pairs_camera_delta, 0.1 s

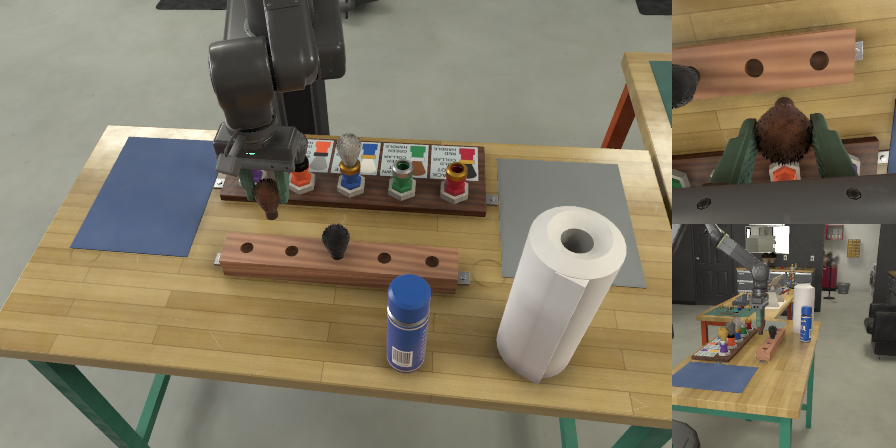R -105 -48 891, 6 64 77, -99 -9 15, 41. Camera 1566, -6 -64 -77

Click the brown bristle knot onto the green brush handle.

position x=+44 y=-31 z=-1 rotation rx=+0.0 ry=+0.1 rz=+0.0 grip=-8
